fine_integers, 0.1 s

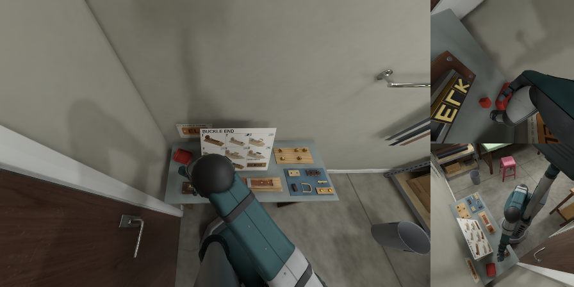R 17 561 60, 36 25 -90, -58 81 0, 14, tips 15 26 124, 15 67 126, 6 44 74. Base. Head 55 60. Camera -22 228 904, 29 41 -87, 82 -57 0
1702,56073,5982,-8238,25751,1913,1389,1508,2647,12422,1512,6713,12579,583,4359,7435,0,0,0,9610,10473

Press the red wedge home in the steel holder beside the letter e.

1695,56137,5917,-8244,25743,1913,1387,1529,2677,12448,1530,6718,12562,569,4366,7453,6,1,0,9591,10472
